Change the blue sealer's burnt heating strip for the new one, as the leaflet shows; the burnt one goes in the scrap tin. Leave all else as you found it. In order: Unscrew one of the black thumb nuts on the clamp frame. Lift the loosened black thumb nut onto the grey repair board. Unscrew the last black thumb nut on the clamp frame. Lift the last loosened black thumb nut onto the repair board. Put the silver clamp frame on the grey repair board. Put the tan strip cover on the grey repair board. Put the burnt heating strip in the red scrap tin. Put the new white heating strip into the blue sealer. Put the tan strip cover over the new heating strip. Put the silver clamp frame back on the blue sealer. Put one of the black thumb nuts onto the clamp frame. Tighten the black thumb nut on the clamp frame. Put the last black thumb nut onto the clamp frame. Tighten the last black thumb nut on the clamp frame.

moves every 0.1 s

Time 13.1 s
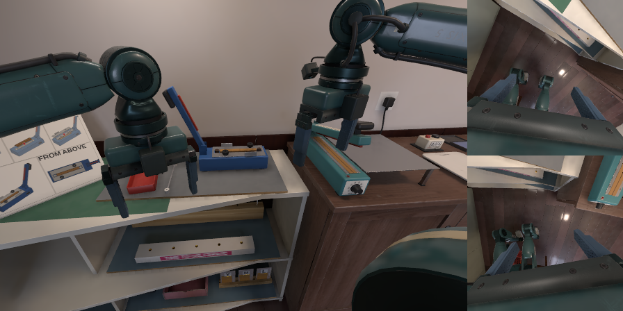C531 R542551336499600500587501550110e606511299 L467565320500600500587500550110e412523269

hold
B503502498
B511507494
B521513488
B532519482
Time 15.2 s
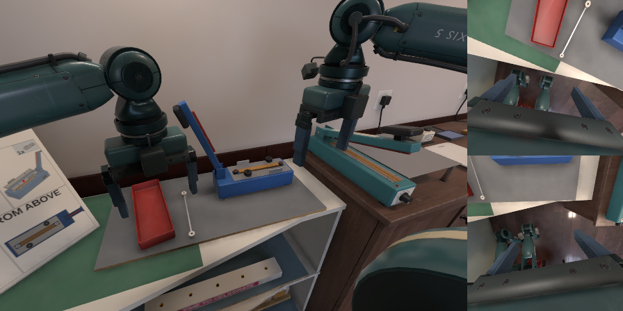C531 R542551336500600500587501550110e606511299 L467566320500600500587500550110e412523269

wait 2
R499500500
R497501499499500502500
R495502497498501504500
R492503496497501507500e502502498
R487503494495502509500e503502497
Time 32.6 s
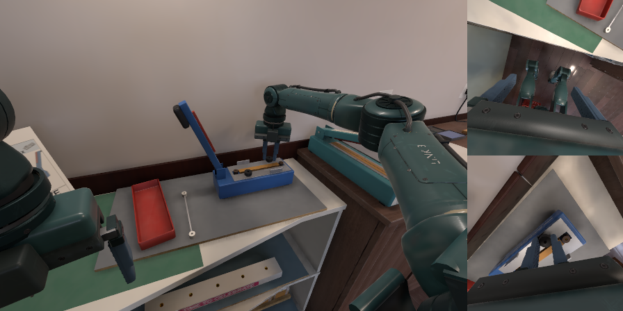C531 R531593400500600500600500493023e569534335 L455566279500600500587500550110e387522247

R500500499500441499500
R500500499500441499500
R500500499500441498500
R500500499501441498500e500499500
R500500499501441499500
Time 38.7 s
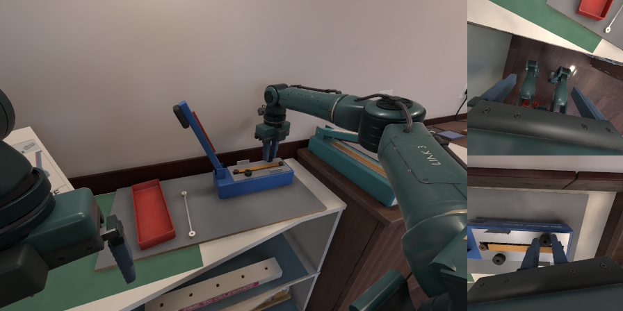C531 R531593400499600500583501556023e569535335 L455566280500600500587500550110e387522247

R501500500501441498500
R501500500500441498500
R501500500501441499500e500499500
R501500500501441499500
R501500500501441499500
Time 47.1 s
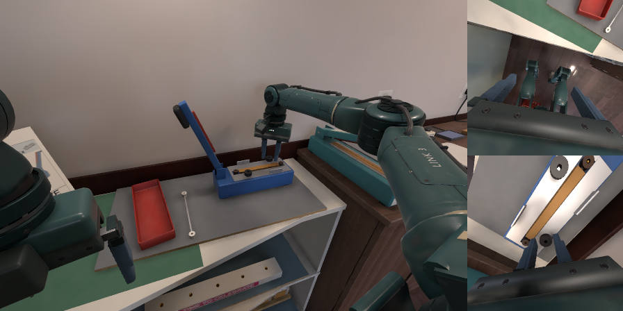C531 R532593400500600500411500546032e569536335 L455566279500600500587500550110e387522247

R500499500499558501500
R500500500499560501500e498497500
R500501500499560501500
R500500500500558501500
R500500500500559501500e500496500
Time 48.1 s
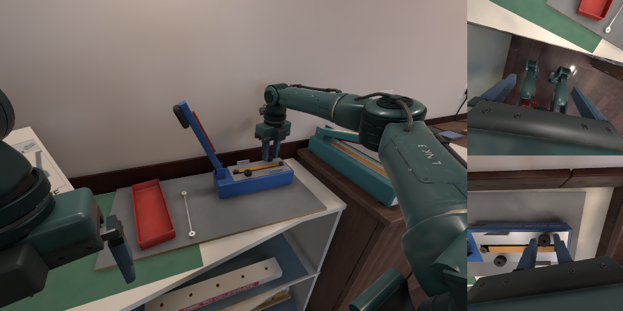C531 R532593400500600500591500541032e569534335 L455566279500600500587500550110e388522247

R499500500499559501500
R500500500499559501500e498497500
R500500500500559501500
R500499500500559501500
R500500500499558501500e499498499
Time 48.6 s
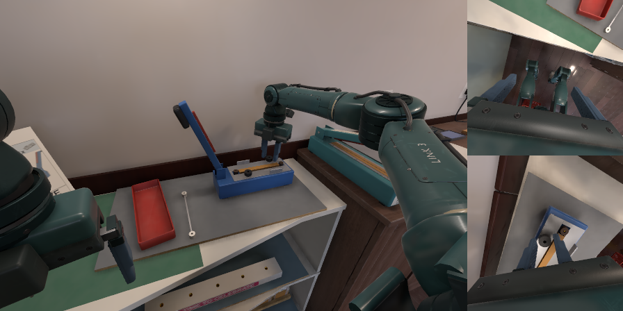C531 R532593400500600500577500436032e568533335 L455566279500600500587500550110e387522247

R500500500499558501500
R500500500500559501500
R500500500500559501500e500496499
R501500500500560501500
R500499500500559501500
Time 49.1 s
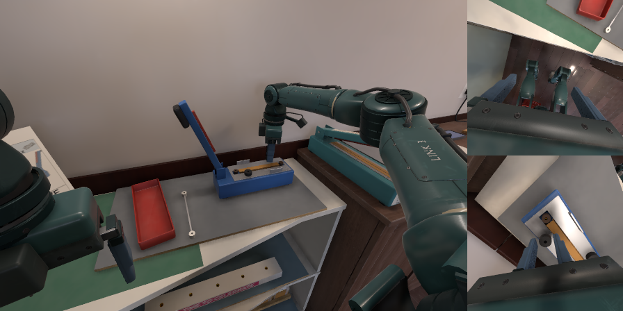C531 R532592400500600500476500403032e568531335 L455565279500600500587500550110e388522247

R500500500500545501486
R500501500500522500500
hold
hold
hold
R500500500500500500495
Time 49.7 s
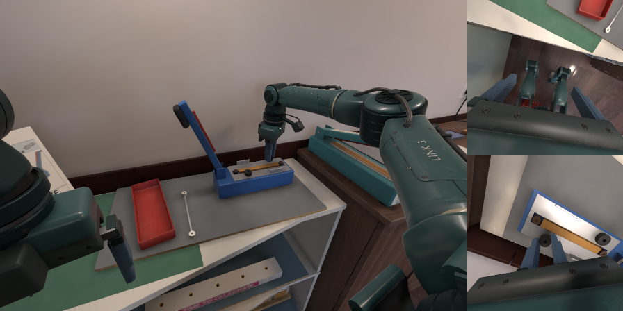C530 R532592400500600500448500414023e568532335 L455565280500600500587500550110e388522247

R500500500500486500500e499497500
R500500500500463499500
R500500500500447499500
R500500500500442499500e500501500
R500500500500441499500
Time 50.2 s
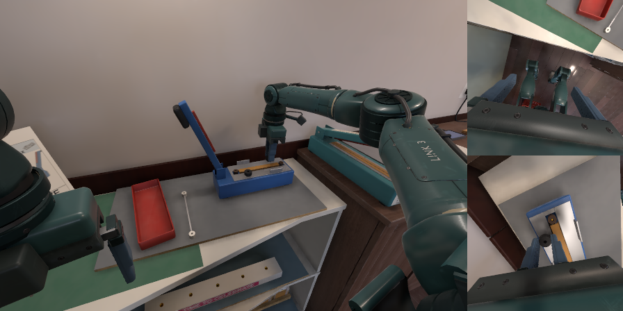C531 R532593400500600500526500403023e568532335 L455565279500600500587500550110e388522247

R500500500501440499500
R500500500501441499500
R500500500500441499500e500502500
R500500499500441499500
R501500499500441499500
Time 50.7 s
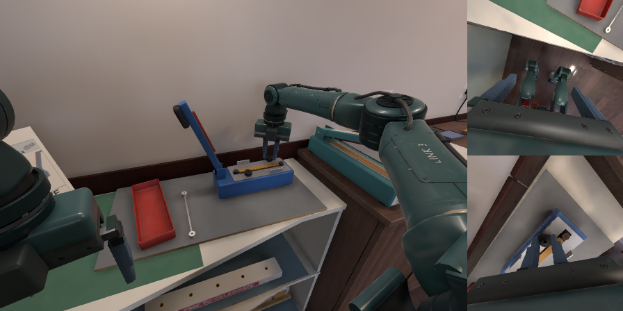C531 R532592400500600500598500481023e569533335 L455566279500600500587500550110e388522247

R501500499500441499500e500499500
R501500499500440498500
R501500499500441498500
R501500499500442498500
R501500499500442498500e500500499
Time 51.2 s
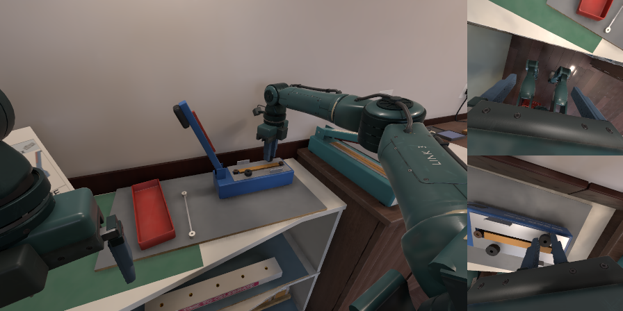C531 R531592400500600500560500580023e569535335 L455566279500600500587500550110e388522247

R501500500501441498500
R501500500501441498500
R501499500501440499500
R501499500500441499500e500499499
R501498500501441499500
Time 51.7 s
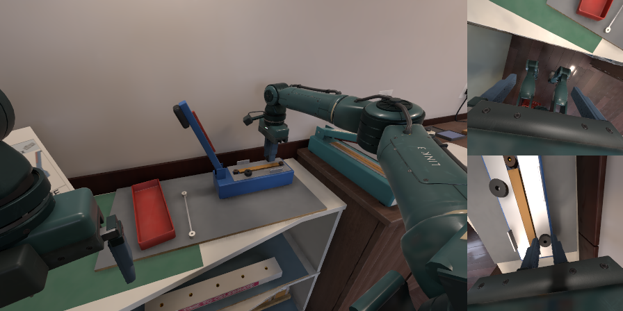C531 R531592400500600499454501589023e569535335 L455566279500600500587500550110e388522247

R501498500501441499500
R501497500501441499500
R501497500501442499500e500498500
R501498500501441499500
R501499500501454499500
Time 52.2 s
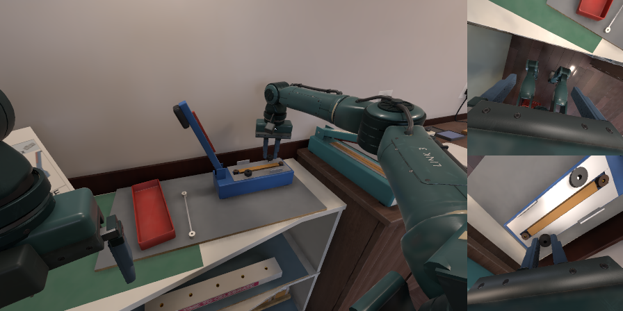C531 R532591400500600500400500500023e569536335 L455566280500600500587500550110e388522247

R500500500500478499500
hold
hold
hold
R500493500500502501500
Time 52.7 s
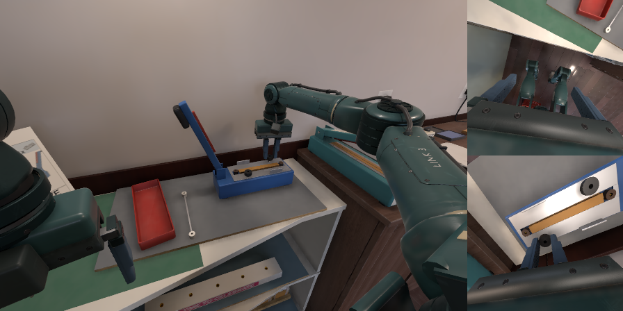C531 R532592400501600500401501490023e569536335 L455566279500600500587500550110e387522247

R501487498501506501500
R505487490500520501500
R511490482499534501500e524493490
R516494473499545501500e533493486
R516497467499551501500
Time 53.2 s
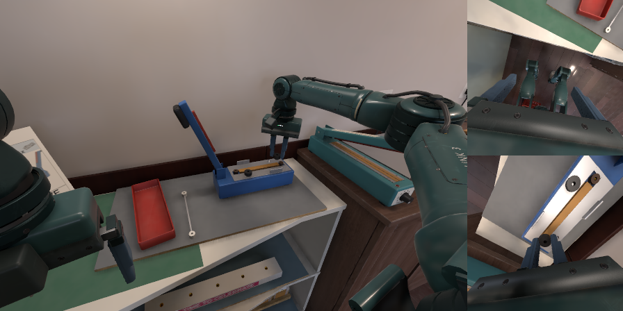C531 R537586391500600501411499545023e579533331 L455565279500600500587500550110e388522247

R508500466499554501500
R498501468499554501500
R484501472498554501500e507497495
R474502476498554501500
R473510481499554501500
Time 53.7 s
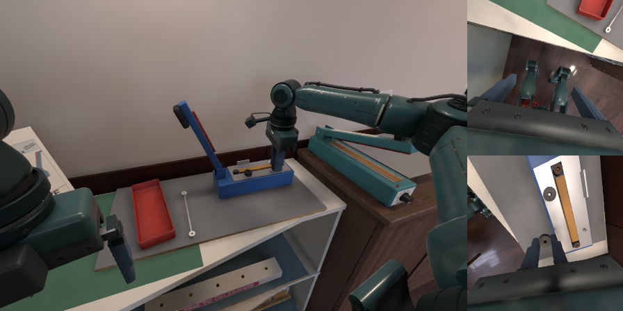C530 R531587376500600501492500600023e588533327 L455566279500600500587500550110e388522247

R478519486499554502500
R484527491499553502500e493504505
R489532495499552501500e493505505
R494532497499546501500e495507504
R497529498499538501500e498507502
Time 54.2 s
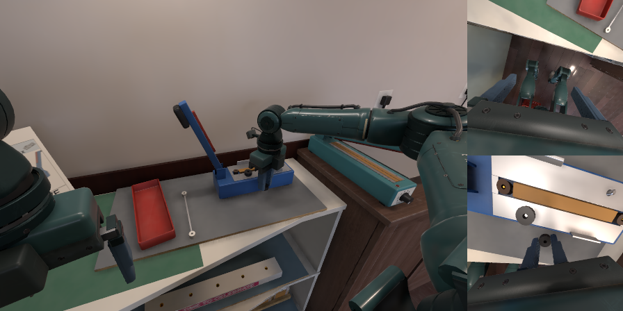C531 R524602372500600500575500566023e585536329 L455565279500600500587500550110e388522247

R498522499500526501500
R499516500500517501500
R500511500500508500500
R501508500
R500504500500500500500
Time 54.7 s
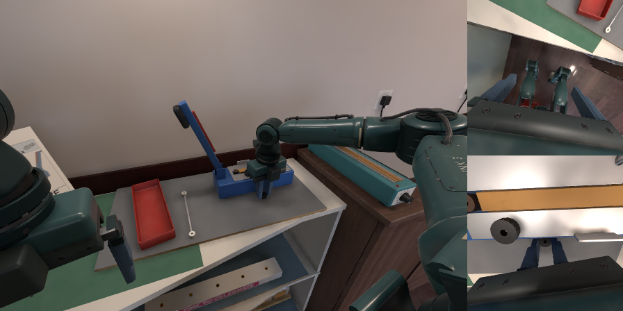C530 R524609372500600500588500548023e584538330 L455565279500600500587500550110e388522247

R500501500
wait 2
R500501500500500500510
R500501500500500500509
R500501500
hold
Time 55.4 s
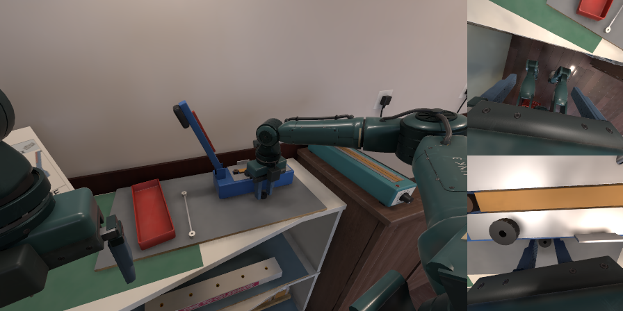C531 R524610372500600500588500548032e584538330 L455566279500600500587500550110e387522247

R500495500500502500500
R500486500500507500500
R499474499500519501500
R498465498499536501500
R496461495499548501500e500486498
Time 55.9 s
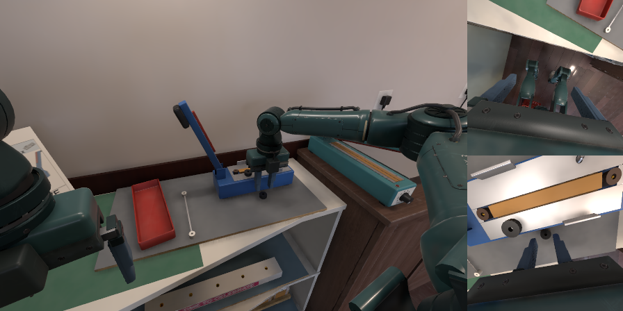C531 R524600371500600500598500520032e585536329 L455565279500600500587500550110e387522247

R492463492499554501500e498483498
R487473488499555501500e495486500
R480485486499555501500e491491503
R480494494499555501500e485492506
R484498510499556501500e481493508
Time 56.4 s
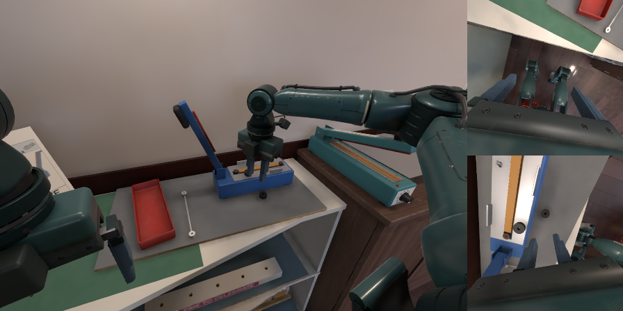C530 R516587366500600501567501426032e581529329 L455565280500600500587500550110e388522247

R489500523499552501500e480496508
R493501527499545501500e480498508
R497500524499534501500e484499506
R499499519500524501500
R499500512500514500500
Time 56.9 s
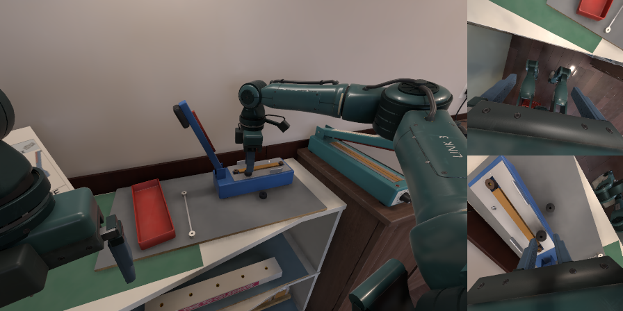C531 R512587378500600500498500400032e572528333 L455565279500600500587500550110e388522247

R499500505501506500500
hold
hold
hold
R500507501499504500500
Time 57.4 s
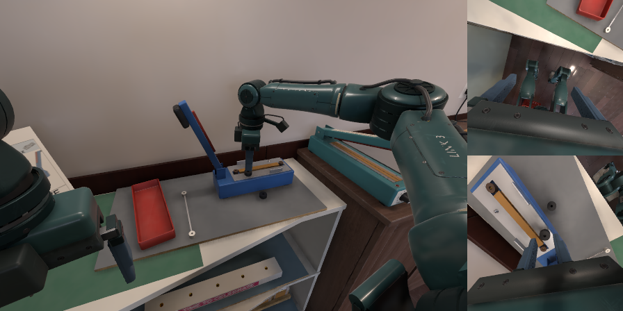C531 R512587380500600500493500400032e571528333 L455565279500600500587500550110e388522247

R500514501499507500500
R500516500500505500500
R500513499500502500500
R500507500
hold
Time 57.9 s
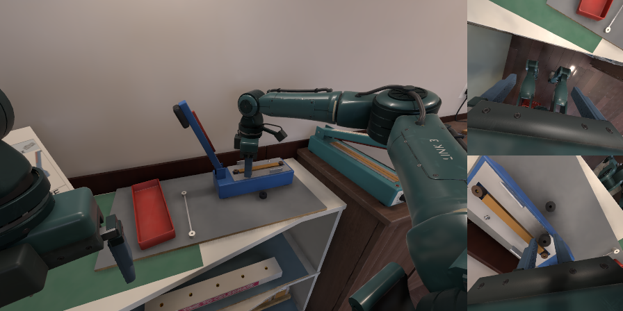C531 R512593380500600500486500401032e571530334 L455565279500600500587500550110e388522247

hold
R500500500500500500480
hold
hold
hold
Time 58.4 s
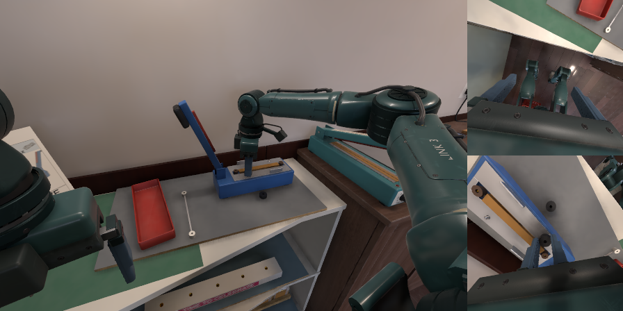C531 R512593380500600500486500401022e571530334 L455565279500600500587500550110e388522247

hold
hold
R500500500501475500500
R500500500501450499500e501502500
R500500500501442499500
R500500500501442499500e500501500
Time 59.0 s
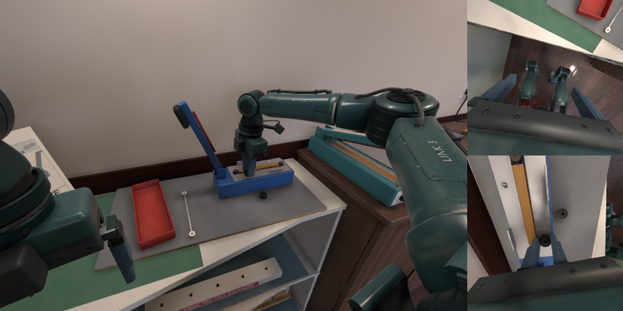C531 R512593380500600500543500410022e571531334 L455565280500600500587500550110e388522247

R500500500501441499500
R500500500501440499500
R500500500501441500500e502503500
R500500500501441499500
R500500500501441499500e500500500
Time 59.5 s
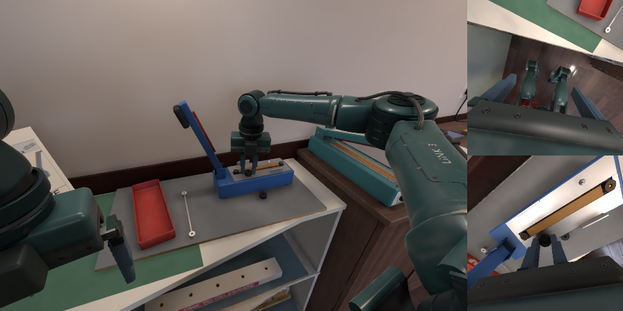C531 R512593380500600500599500510022e571533334 L455566280500600500587500550110e387522247

R500500500501441499500
R500500500501441499500
R500500500501441498500e500503500
R500500500502441498500
R500500500502440499500e500500500
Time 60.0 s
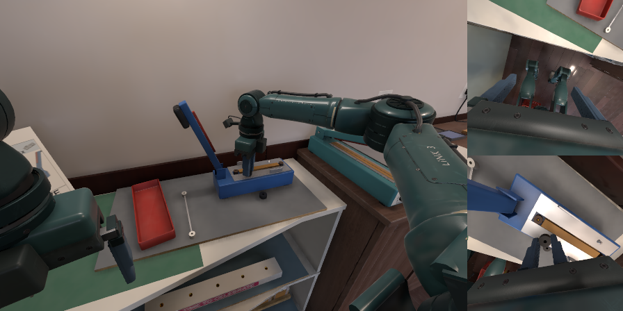C531 R512593380500600499535501594022e571534334 L455566279500600500587500550110e388522247

R500500500502441499500
R500500500502441499500
R500500500502441499500e501501500
R500500500502441500500
R500500500501441500500
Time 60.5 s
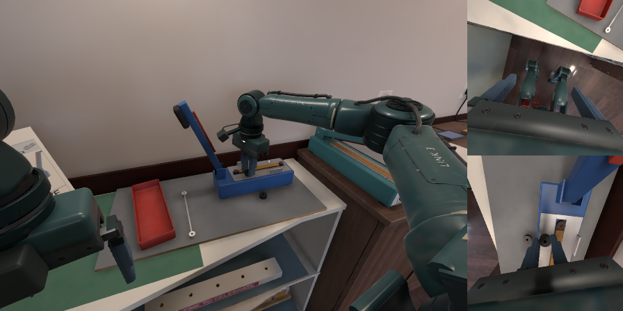C531 R512593380500600499431501572022e571535335 L455566280500600500587500550110e388522247

R500500500501441500500e501502500
R500500500502441500500
R500500500502441499500e502500499
R500500500501441499500
R500500500501445499510
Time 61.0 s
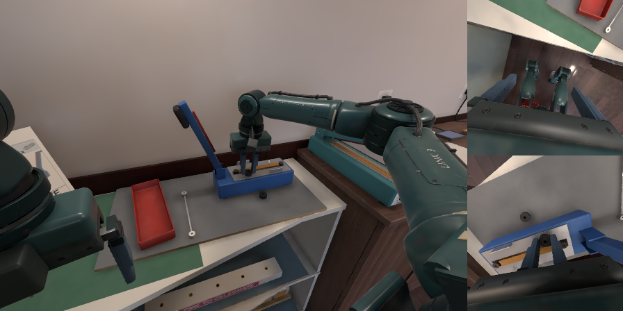C531 R512593380500600500405500470022e572536334 L455566279500600500587500550110e387522247

R500500500500466499500
R500500500500488499500
hold
R500500500500504500500
R500500500500525500500e499496500
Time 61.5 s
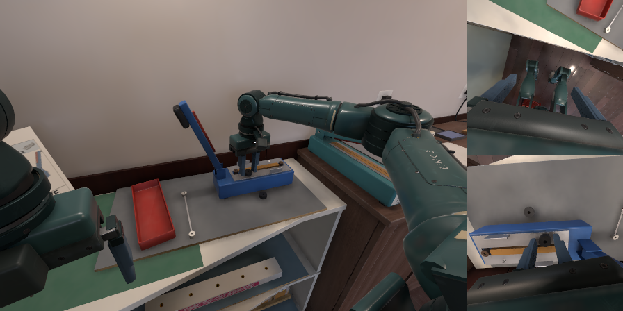C531 R512593380500600500409500458032e572537335 L455566279500600500587500550110e387522247

R500500500500547501500
R500500500499557501500
R501500500499559501500e501497499
R500500500499559501500
R500500500499559501500
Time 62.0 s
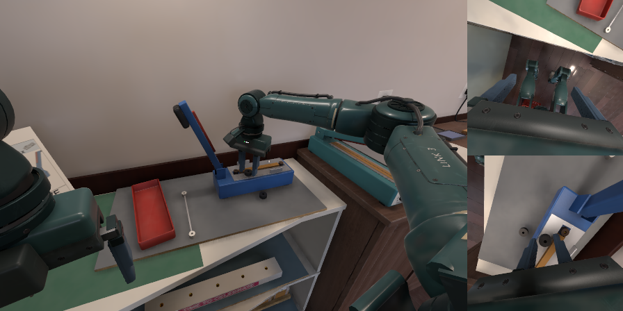C530 R512593380500600500420500560032e572535334 L455565279500600500587500550110e388522247

R500500500499559501500e499496500
R500500500499559501500
R500499500499559501500
R500501500499559500500e499499500
R500501500499559500500
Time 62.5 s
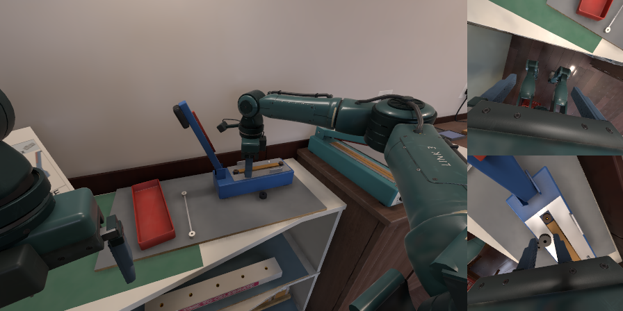C531 R512593380500600500518500598032e572535334 L455566279500600500587500550110e387522247

R500500500499559501500e499497500
R500500500499559501500
R500499500499559501500e500496499
R500500500499559501500
R500500500499559501500
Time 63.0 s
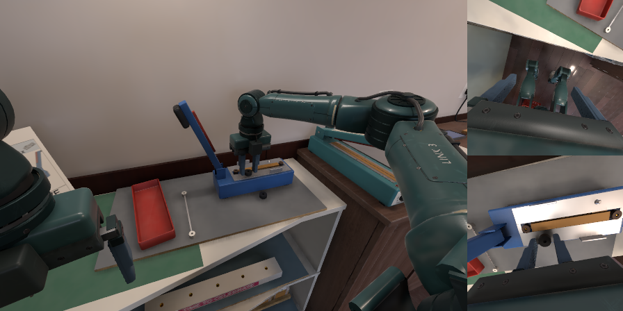C530 R512593380500600500597500526032e571533334 L455565279500600500587500550110e388522247

R500500500499559501500e499497500
R500500500499559501500
R499499500500559501500e500495499
R500500500500559501500
R500500500499559501500
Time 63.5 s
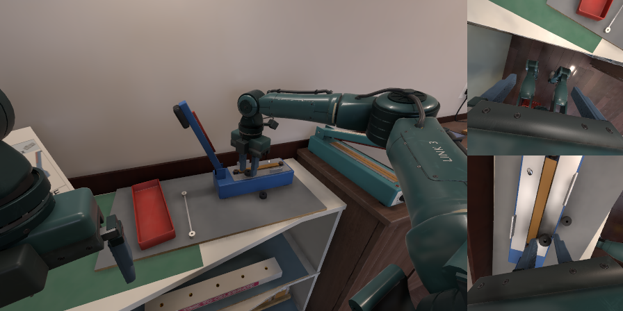C530 R512593380500600500566500425032e571531334 L455566280500600500587500550110e388522247

R500501500499559501500e498496500
R500500500499558501500
R500499500499554501486
R501500500499535501500
R500500500500513500500
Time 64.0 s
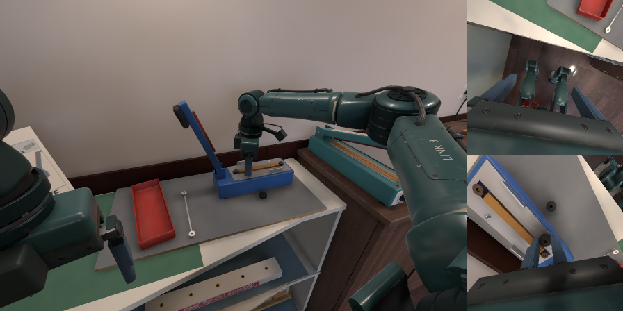C531 R512593380500600500486500401022e571530334 L455565279500600500587500550110e388522247

hold
R500500500500495500500
R500500500501475500495e500499500
R500500500501453499500
R500500500501443499500
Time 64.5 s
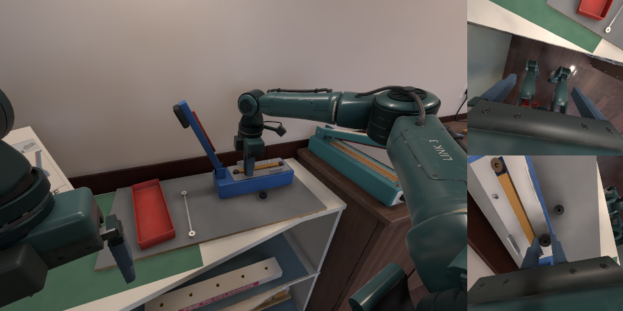C531 R512593380500600500533500405022e571530334 L455565279500600500587500550110e388522247

R500500500501441499500e501502500
R500500500501441499500
R500500500501441499500
R500500500501440499500e501502500
R500500500501441499500
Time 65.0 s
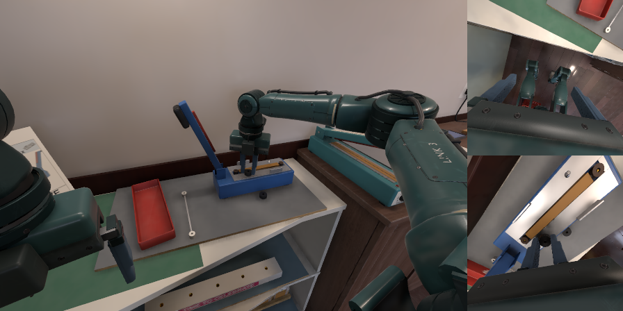C531 R512593380500600500599500488022e571532334 L455566280500600500587500550110e388522247

R500500500501441499500
R500500500501441499500e500500500
R500500500501441499500
R500500500501441499500
R500500500501441499500
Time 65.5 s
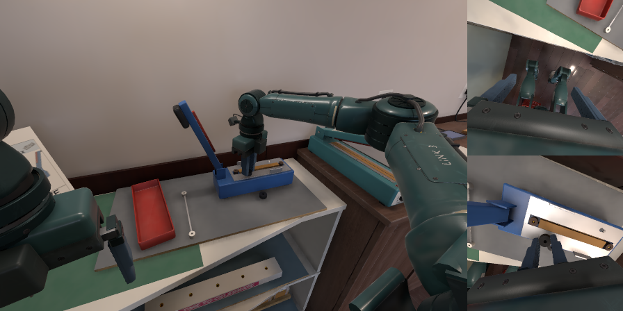C531 R512593380499600500555501584022e572534334 L455566279500600500587500550110e387522247

R500500500501440498500e499500500
R500500500501441498500
R500500500502441499500
R500500500502441500500e503501499
R500500500501441499500
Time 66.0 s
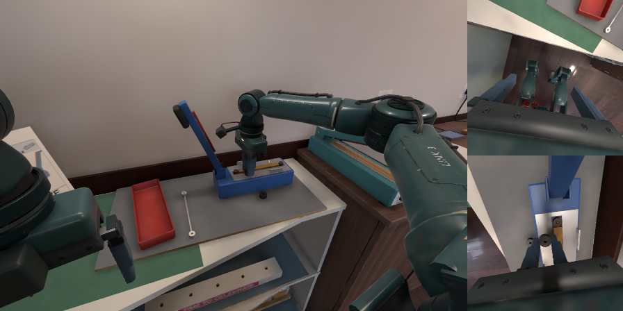C531 R512593380500600500449500586022e572535334 L455565279500600500587500550110e388522247

R500500500501440499500
R500500500501441499500e500500500
R500500500501441499500
R500500500501441500500
R500500500501441500500
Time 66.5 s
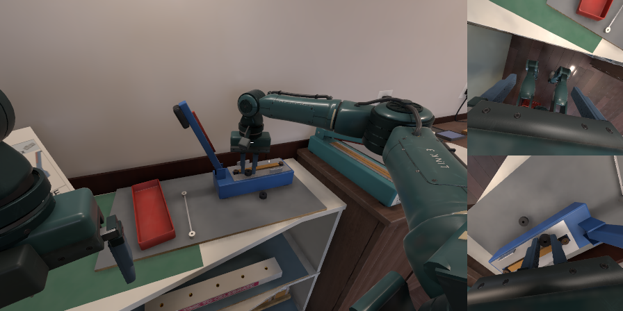C531 R512593380500600499400500491022e572536335 L455566279500600500587500550110e388522247

R500500500501445499510e500501500
R500500500501466500500
hold
R501500500500498500500
R500500500
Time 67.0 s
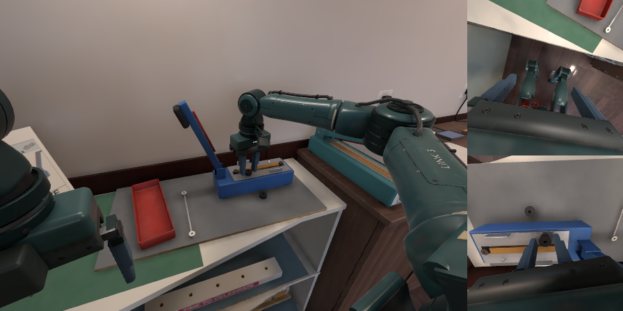C531 R512593380500600500413500451032e572536334 L455565279500600500587500550110e388522247

hold
hold
hold
R500500500500525500500
R500500500499550501500e501497499
R500500500499558501500
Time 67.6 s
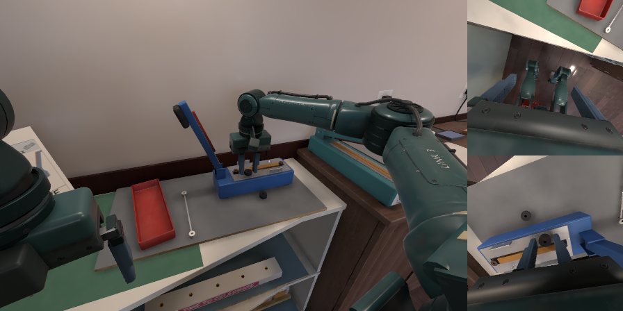C531 R512593380500600500401500486032e572536334 L455565279500600500587500550110e388522247

R500500500499559501500
R500500500499559501500e501497499
R500500500499559501500
R500500500499559500500
R500501500499559500500e499499500
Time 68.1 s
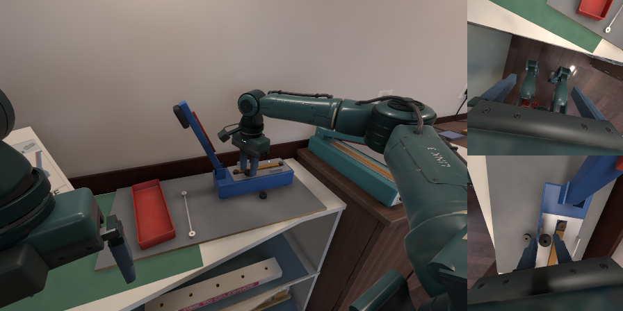C530 R512593380500600500444500583032e572535334 L455566280500600500587500550110e388522247

R500500500499559501500
R500499500499559501500e500495499
R500500500499559501500
R500500500499559501500
R500500500499559501500e500499500
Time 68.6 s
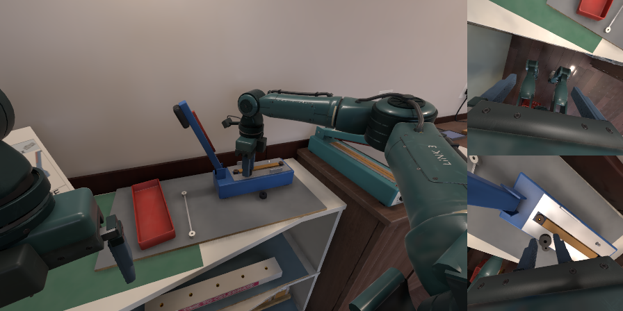C531 R512593380500600500550500587032e572534334 L455565279500600500587500550110e388522247

R500500500499559501500
R500500500499559501500e499496500
R500501500499559501500
R500500500499559501500
R500500500499559501500e500496499
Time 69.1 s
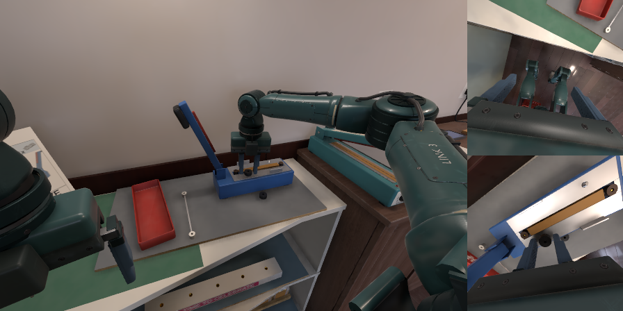C531 R512593380500600500600500493032e572533334 L455566279500600500587500550110e387522247

R500500500499559501500
R499500500499559501500
R500501500499558500500e498497500
R501500500499559500500
R500499500499560501500e500496499
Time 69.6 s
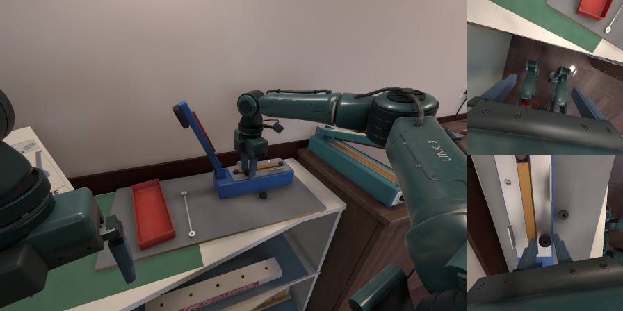C531 R512593380501600500538500408032e571531334 L455566279500600500587500550110e388522247

R500500500499555501486
R500500500500534501500
R500500500500512500500
R500500500500502500500
R500500500500496500500
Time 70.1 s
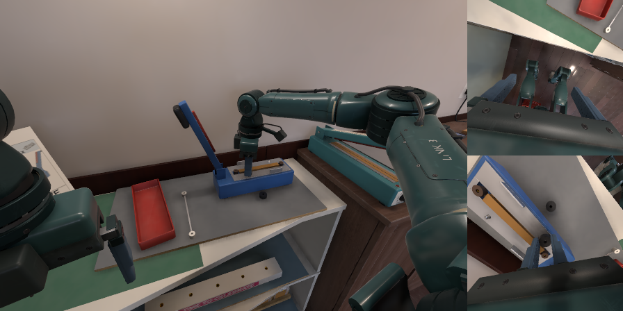C531 R512593380500600500486500401023e571530334 L455566279500600500587500550110e388522247

R500500500500475500495e500500500
R500500500501453499500
R500500500501443499500e500501500
R500500500501441499500
R500500500501441499500
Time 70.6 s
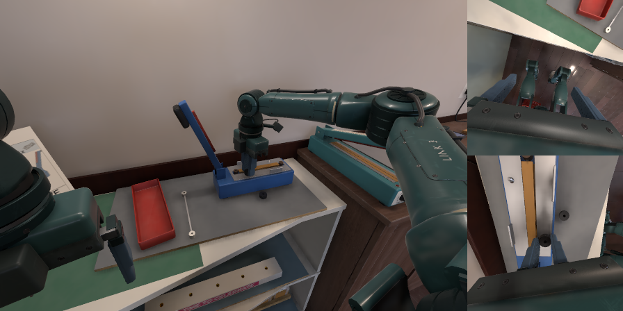C531 R512593380500600500562500422022e571531334 L455565279500600500587500550110e388522247

R500500500501441500500e502503500
R500500500501441500500
R500500500501441499500
R500500500501441499500e500501500
R500500500501441499500
